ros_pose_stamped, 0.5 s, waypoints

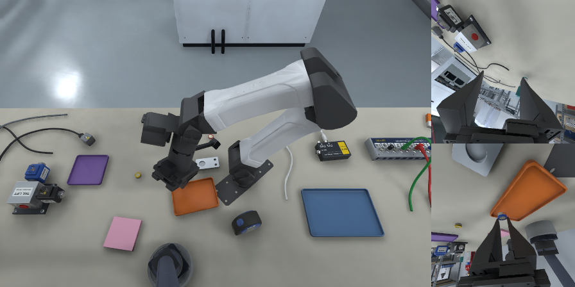R 148 -140 42, -11 48 -87, -97 -22 -1, 17. L 328 345 122, 56 -24 -79, -7 94 -34, 75. Camera -107 -46 632, 42 -36 -84, -65 -76 0
right_pose: {position: {x: 0.1477, y: -0.1395, z: 0.0423}, orientation: {x: -0.756, y: 0.602, z: 0.198, w: 0.161}}
right_gripper: {position: 0.0168}
left_pose: {position: {x: 0.3281, y: 0.3455, z: 0.1220}, orientation: {x: -0.084, y: 0.943, z: -0.155, w: 0.283}}
left_gripper: {position: 0.0750}

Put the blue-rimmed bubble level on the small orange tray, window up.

right_pose: {position: {x: 0.1385, y: -0.1371, z: 0.0329}, orientation: {x: -0.770, y: 0.584, z: 0.202, w: 0.159}}
right_gripper: {position: 0.0128}
